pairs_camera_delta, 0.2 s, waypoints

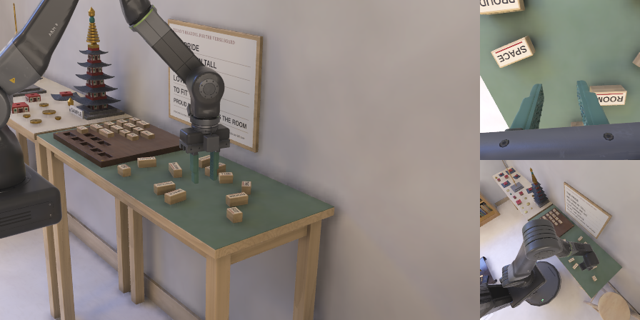R -86 39 1405, -3 94 35, 87 -14 46, 38. Base. Camera 1324, 3 -94 -34

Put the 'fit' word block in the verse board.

position x=+41 y=+20 z=-42 rotation rx=-0.6 ry=+1.1 rz=+0.3 | base forward=+0 left=+0 turn_left=+0.0
